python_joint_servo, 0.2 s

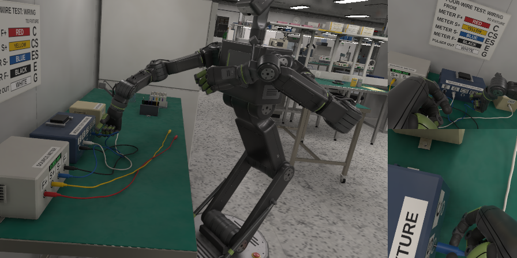R joints 68 21 -80 62 52 -73 -171, 656 -153 42, 72 27 -64, -43 -56 -71, 0, tips 17 37 106, 20 59 108, 6 45 63, -10 43 56, -22 42 51. L joints 25 71 -8 119 -70 54 -144, 419 205 334, -11 -81 -58, -98 19 -8, 14, tips 17 -27 107, 18 -67 108, 6 -44 74, -10 -40 66, -21 -39 60. Torso joints 441. Base. Camera 1054 1034 512, -57 -77 -31, -82 56 13
right.servo_j([1.178, 0.361, -1.395, 1.091, 0.912, -1.280, -2.988])
right.gripper.move(0.000)
right.move_thumb(0.017, 0.037, 0.106)
right.move_index(0.020, 0.059, 0.108)
right.move_middle(0.006, 0.045, 0.063)
right.move_ring(-0.010, 0.043, 0.056)
right.move_little(-0.022, 0.042, 0.051)
left.servo_j([0.440, 1.231, -0.135, 2.074, -1.229, 0.945, -2.515])
left.gripper.move(0.014)
left.move_thumb(0.017, -0.027, 0.107)
left.move_index(0.018, -0.067, 0.108)
left.move_middle(0.006, -0.044, 0.074)
left.move_ring(-0.010, -0.040, 0.066)
left.move_little(-0.021, -0.039, 0.060)
torso.move(0.441)
base.move(0.000, 0.000, 0.000)

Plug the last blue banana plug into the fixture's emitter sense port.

right.servo_j([1.187, 0.350, -1.389, 1.048, 0.920, -1.269, -3.019])
right.move_thumb(0.020, 0.054, 0.095)
right.move_index(0.022, 0.042, 0.097)
left.servo_j([0.445, 1.228, -0.140, 2.072, -1.232, 0.947, -2.514])
left.move_index(0.018, -0.068, 0.108)
